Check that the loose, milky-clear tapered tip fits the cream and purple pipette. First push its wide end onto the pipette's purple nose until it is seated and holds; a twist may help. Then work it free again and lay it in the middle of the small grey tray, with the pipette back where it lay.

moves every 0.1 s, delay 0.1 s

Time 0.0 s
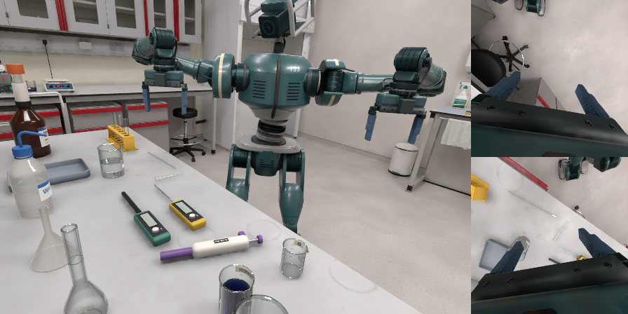C521 R444543462501600499600499492110e408498527 L612549430500600499600500492110e665510482

hold
R500502500 L500502500
R500508500e500508500 L500508500e500508500
R500517500e500517500 L500516500e500517500
R500524500e500523500 L500523500e500523500
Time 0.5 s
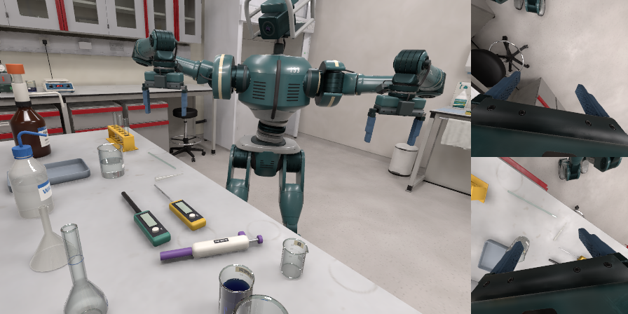C521 R444547462501600499600499492110e408501527 L612553430500600499600500492110e665514482

R500528500e499525500 L500528500e500524501
R500525500e499523500 L500525500e500522501
R500521500e500521500 L500521500e500521500
R500519500e500520500 L500520500e500521500
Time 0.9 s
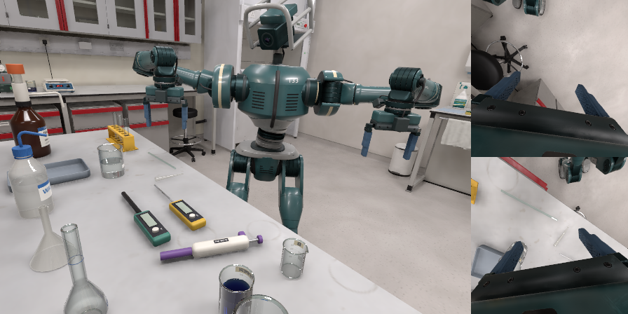C521 R444558462501600499600499492110e407511527 L612563430500600499600500492110e665523482

R500519500e500520500 L500520500e500520500
R500519500e500520500 L500520500e500519500
R500520500e500520500 L500519500e500520500
R500517500e501518500 L500516500e500519500
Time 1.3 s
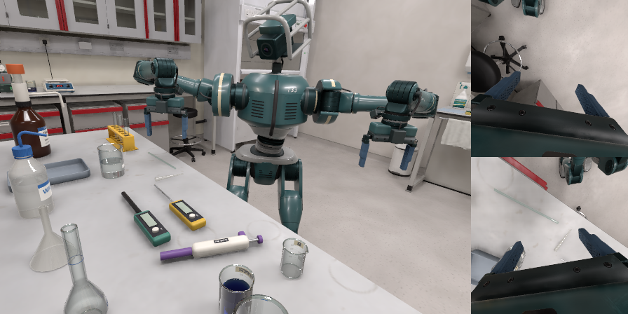C521 R444566462501600499600499492110e407520527 L612572430500600499600500492110e665532482

R500510500e501513500 L500510500e499514499
hold
hold
hold
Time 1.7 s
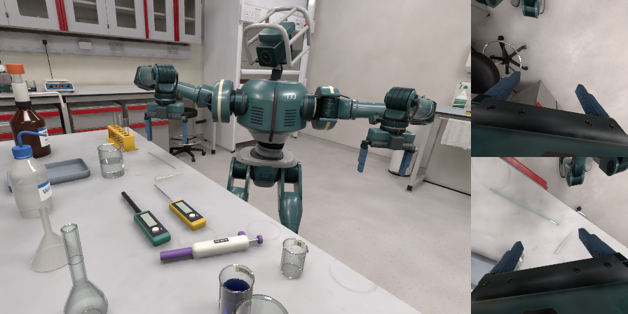C521 R444568462500600499600499492110e408523527 L612574430500600499600500492110e665535482

hold
R500501499500501500496 L499501499
R500502495500504500500 L494501496499497501500
R500503489500510500460 L486501492499492503488
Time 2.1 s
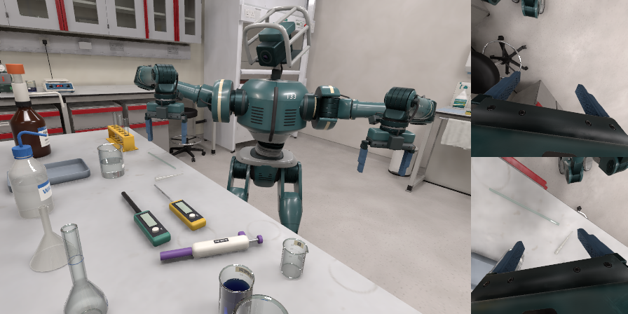C521 R444569461500600499599499490106e408522526 L611574429499600499600501494110e664535481

R499506480500518500460 L474501484498486506500
R499509471501526500460 L463501477497480508483
R499511465501532500460 L455501472497476510500
R499512461500535500460 L450502469498473512486
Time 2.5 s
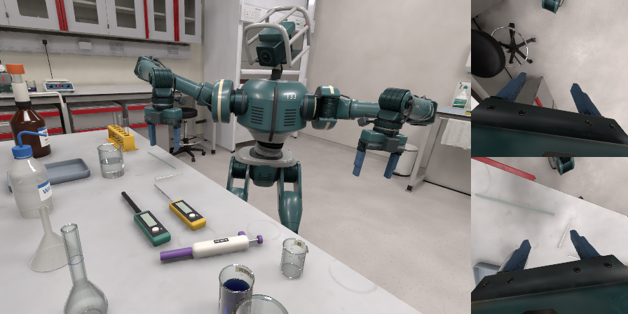C521 R444572450500600501590500457070e413510517 L597574420489599494597512520087e658535472

R499513465500532500460 L448502468499472513500
R500514472500526500467 L447501468500472514486e473498474
R500513481499517500500 L447500468500472515500
R500510490499509500500 L448500468501472515487
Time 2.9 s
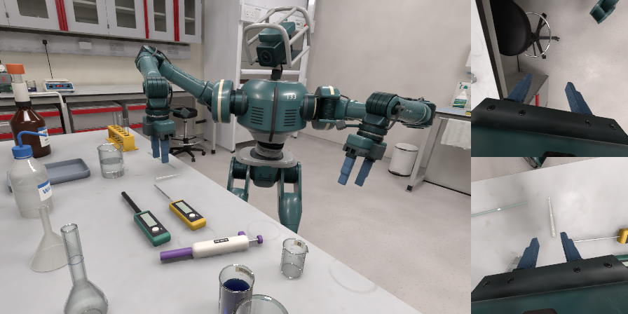C521 R445578438501600501568500426034e419505506 L575575406474596486578529556064e647534461

R500506496500504500500 L447501468503473515500
L448501468504474516489
R499501500 L448501467504474517500
L448500467505474517500e465506482
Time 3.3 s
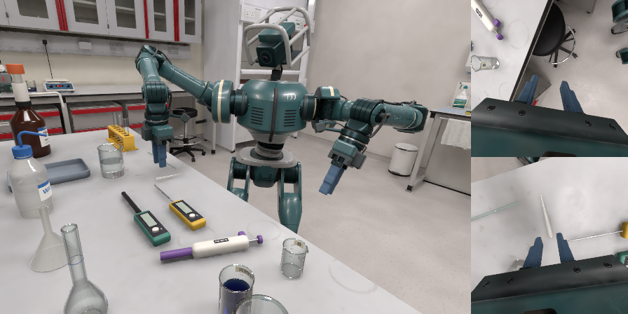C521 R445579437501600501565501424028e419505504 L554575392460589479543539582044e634537451

R500501500 L448500468507475517500e463505484
L447500468508475518500e461507486
L448500468508476518500e458510487
L449499468508477518500e457511490
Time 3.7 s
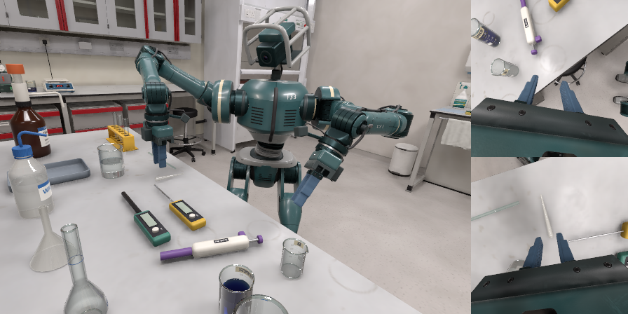C521 R445579437501600501565500424028e419505504 L532575378447580472502534594044e617540444

L452502470509480518500e456510492
L459505474508483516500
L469506480506488511500
R500499500 L481506487503492507500
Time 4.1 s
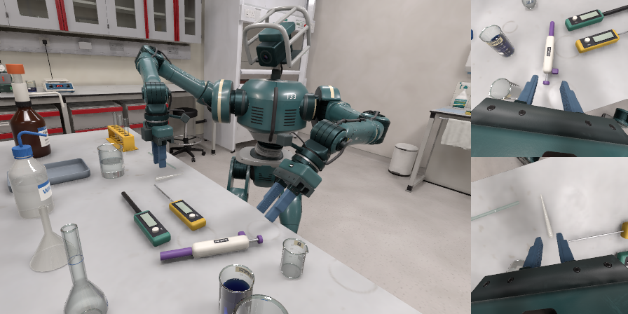C521 R445580437501600501565500424028e419505504 L515577368438571467473520594044e600544441

L491505493
L497504497
L499502499500500500500
hold
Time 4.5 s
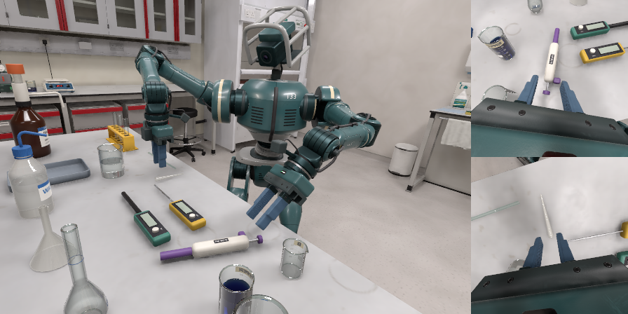C521 R445579437501600501565500424028e419505504 L512579366437570465469518593044e597545441

hold
hold
R500504500 L497502499
R500510500 L493505497
R500517501 L486509494
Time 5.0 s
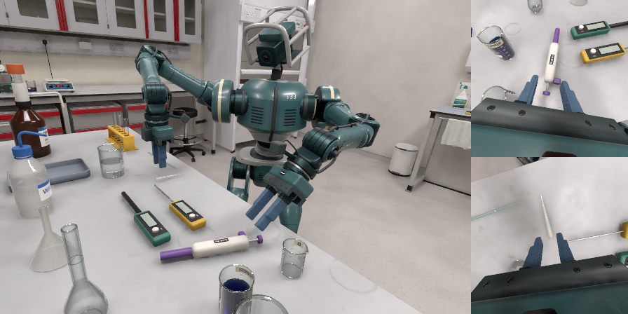C521 R445581437501600501565501424028e419505503 L511579365437570466469518593044e594546441

R501522501499500499500 L482512491
R501523501 L481514491499500500500
R500520500 L483514492
R500513500 L488511494
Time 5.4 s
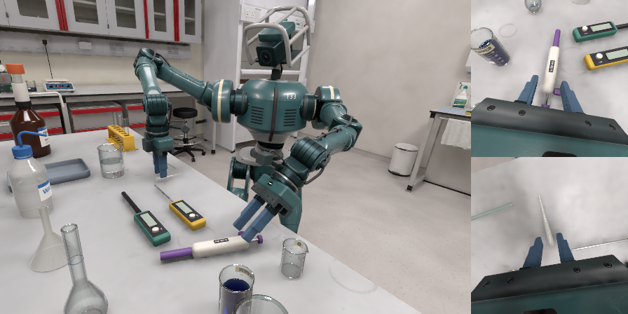C521 R445590437502600501565500424028e419508502 L504585361437570465469519593044e580548443

R500508500 L492507496
L497503498
hold
hold
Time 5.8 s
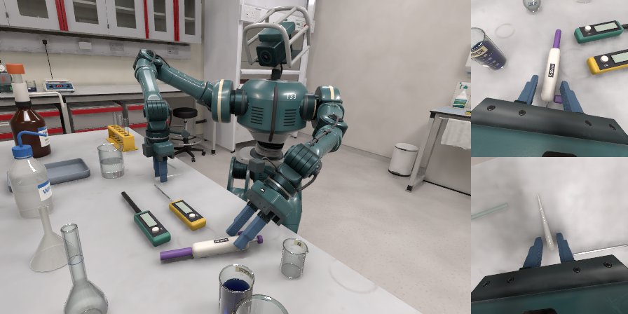C521 R445592437502600501565499424028e418508501 L502587361437570465469519593044e574548445

hold
R500500500500500500472 L500500500500500500460
L500500500500500500460
L500500500500500500460
L500500500500500500466
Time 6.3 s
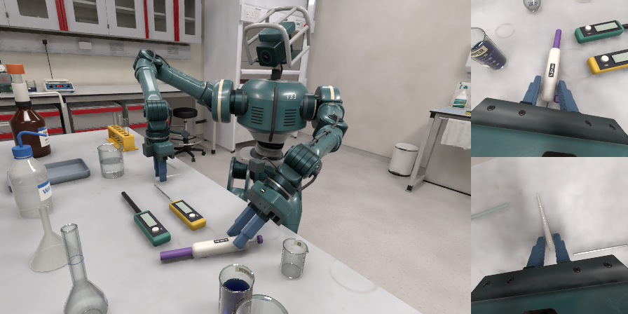C521 R445592437502600501565499424012e418508501 L502587361437570465469519593028e574548445

hold
hold
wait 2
R500496500 L501496500
R500491500500502500500 L502491501
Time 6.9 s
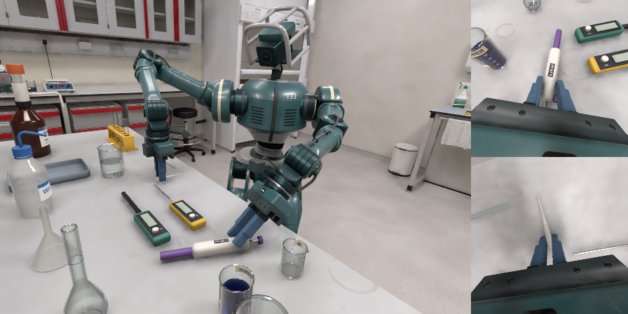C521 R445592437502600501565499424011e418508501 L502587361437570465469519593027e574548445

R500485500499507501500 L501481502500501500500
R500480499499513501500 L498475503500502500500
R499479499498521500500 L487472506499504500500
R497479498497529500500 L476476512499505500500
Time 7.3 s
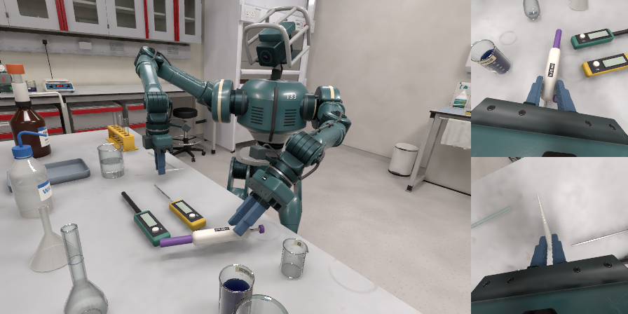C521 R445584437501600499550498413011e419505504 L501578362436570467472519594027e573543445

R494480498496534500500 L465481522498506500500
R493480497496536499500 L461487530498506500500
R492480496496537499500 L458492538498507500500
R491480495496536499500 L459493541499507500500e498497501
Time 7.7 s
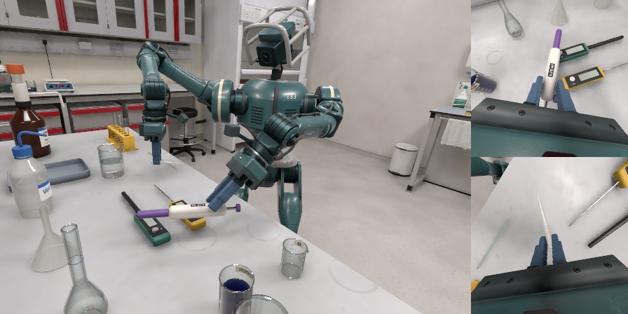C521 R442576435500600493501493400011e421500508 L484572373434569471481522596027e569541447

R490481495496536498500 L461495543499506500500e497495501
R490481494495537497500 L462495544499506500500e495494503
R488482493495538497500 L465497547499507501500
R487482492495537497500 L469498547498507501500
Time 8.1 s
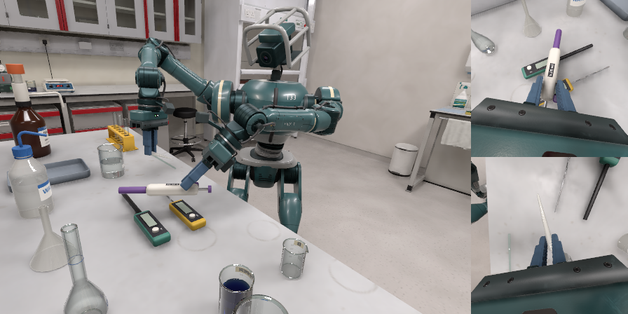C521 R437567433499599487449488415011e423496511 L468569392432569476490523597027e567539447

R487487492496536496500 L478502542499505500500
R487489491495536495500 L484501535499504500500
R487495491495536494500 L492501523499503500500
R487501490495536494500 L496501512
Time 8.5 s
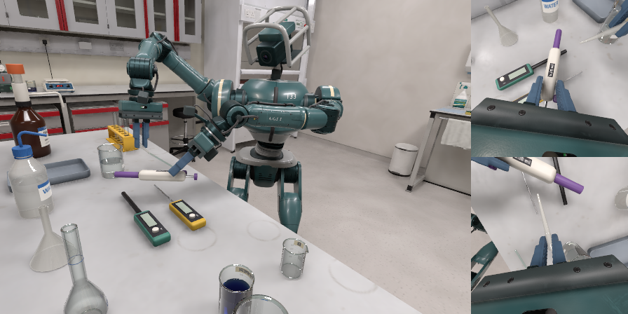C521 R432563429499598481413490453011e425493512 L460570406430569479496525597027e568539447

R485508488495537494500 L499500504
R486512488494536494500e498505494
R485512488494536493500e494509495
R486512488494536492500e497506493
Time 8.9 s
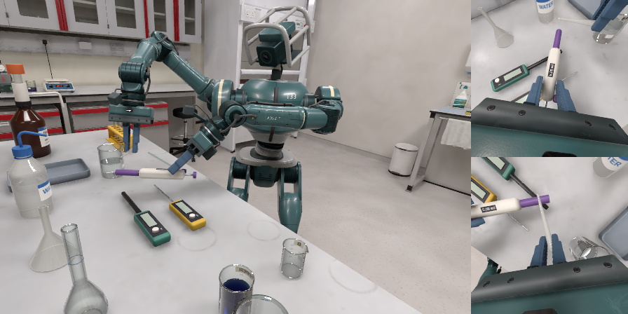C521 R426567424497597476400498504011e425494510 L460570407430569479496525597027e568539447

R486510487494536491500e502501491
R485509486494536491500
R485506485494535491500e500504490 L500500500
R484505485494535490500e497507491
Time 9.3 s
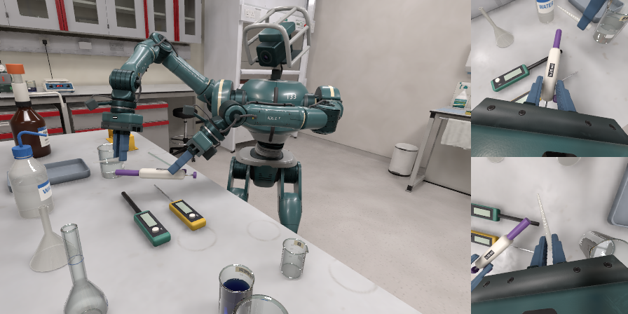C521 R420571418496595470416513553011e426495505 L460570407430569479496525597027e568539447

R484504484493535489500e498506491
R484503484493535489500
R485503484494535489500
R486503484494534488500e499508489
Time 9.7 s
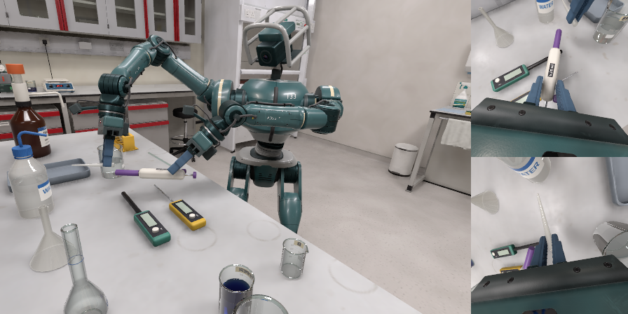C521 R414573411495593464456530584011e426496501 L460570407430569479496525597027e568539447

R491503485494530489500e498508492
R497503489495524491500
R506501493497516494500e503499495
R512500496498509496500e501500499
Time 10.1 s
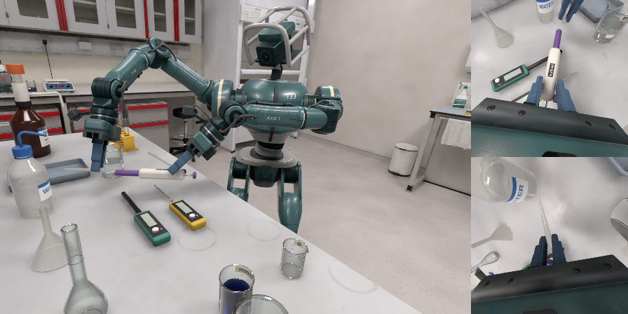C521 R412574406495592460493539592011e427498498 L460571407430569479496525597027e568539447

R512500498e500499501
R509500499e501498500
R505499500500500500500e501498500
hold
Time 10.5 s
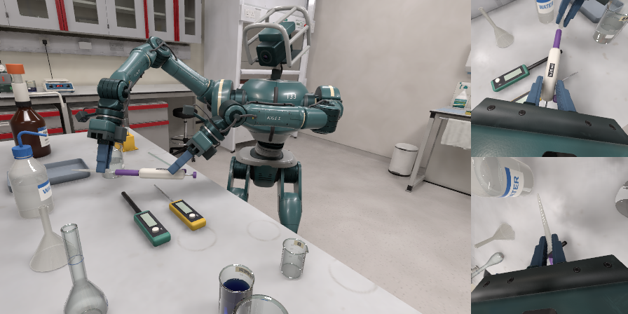C521 R416574405495591460496540592011e427498498 L460570407430569479496525597027e568539447

hold
R500500500
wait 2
R502500499
R505501498e499502500
R508501498e498503500
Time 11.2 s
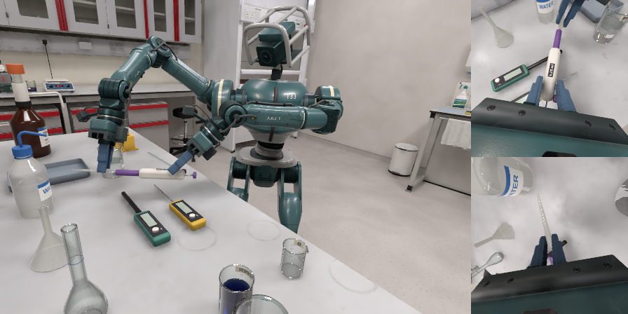C521 R417574405495591460496540592011e427498497 L460571407430569479496525597027e568539447

R509501499e498502500
R509500499e499501500
R509500499e499501500
R508501500e499502501
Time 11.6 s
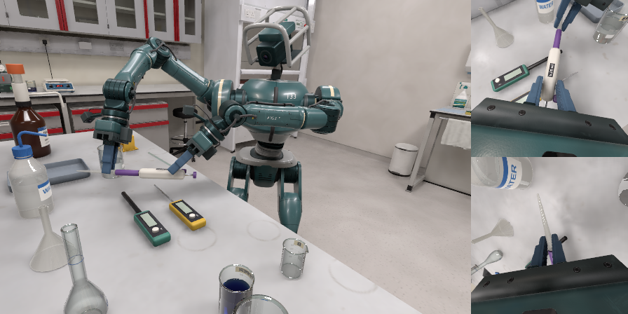C521 R420574405494591460496540592011e426499497 L460571407430569479496525597027e568539447

R510500500e499501501
R510499501502500499500e501500497
R510499500505499499500e503500493 L496499501500500502500
R510500500509499498500e503504488
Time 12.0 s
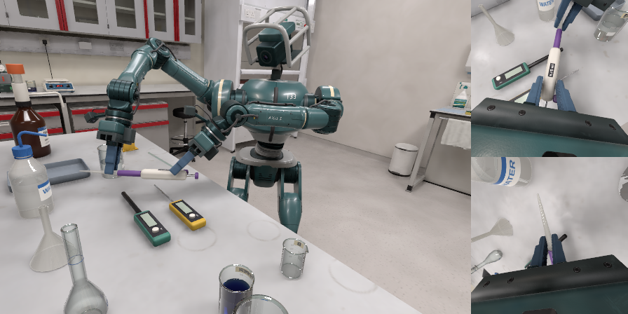C521 R422574405493592462497538592011e427499496 L461571407431570479496525597027e569538447

R509500500512499498500e503508484
R509500500513499498500e503511482
R509500500512499498500e504511482
R509500500511499498500e506508483
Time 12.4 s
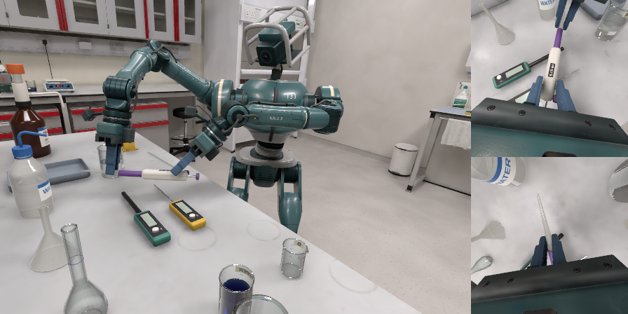C521 R422574405492597477497523597011e428503489 L462571406432570479496525597027e569538447

R509499500509499498500 L492498504
R509499500506499498500
hold
hold
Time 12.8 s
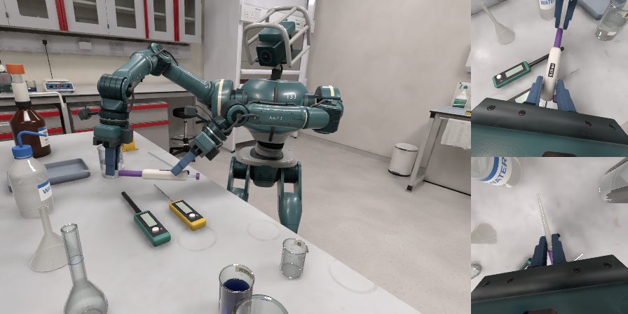C521 R422574405491599487497513599011e431504485 L462571407432570479496524597027e569538447

R508500500500498497500
R505500500498498497500
R501500500496499498500
R498499499494499498500
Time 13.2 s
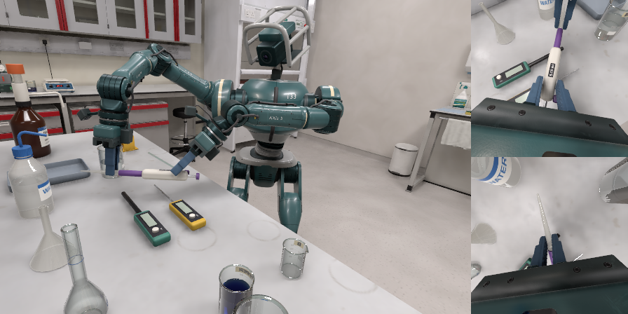C521 R422574405492599485497515599011e429504487 L461571407431570479496525597027e569538447

R496499499493499498500
R494500500493499499500
R495500500494499499500
R496499500
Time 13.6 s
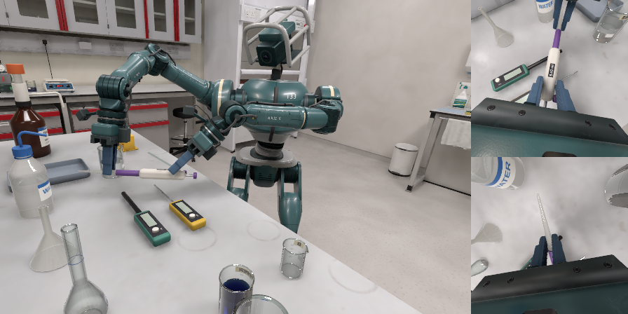C521 R420574405494597477496523597011e426504491 L460570408430568479497526597025e568539447

hold
hold
hold
R498500500499501501511
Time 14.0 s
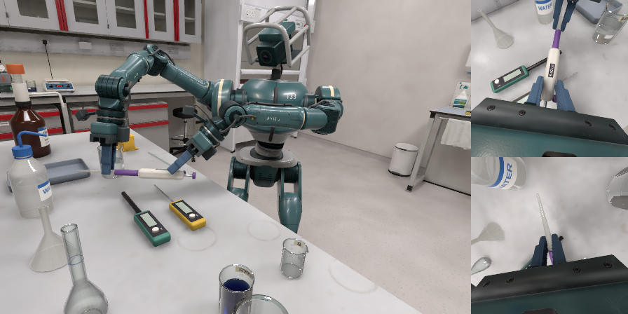C521 R420574405495597475496524597011e426504492 L459570408430568479496526597025e568539447

hold
hold
hold
R500500500
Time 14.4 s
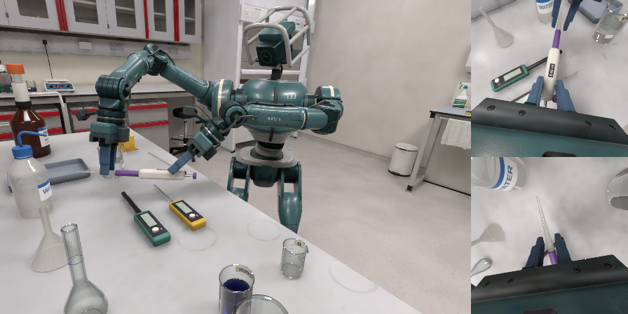C521 R419574405494597475497525597022e426504492 L460571407430568479496525597025e568539447

R501501500
R502501499
R503501499
R503501499
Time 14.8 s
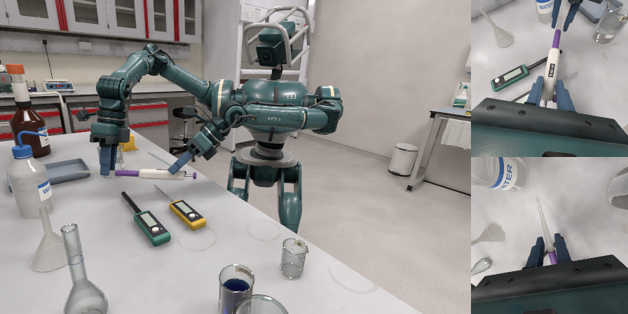C521 R420574404494597475497525597022e426504492 L460571407430568479496525597025e568539447

hold
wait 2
R500500500500500500478
hold
hold
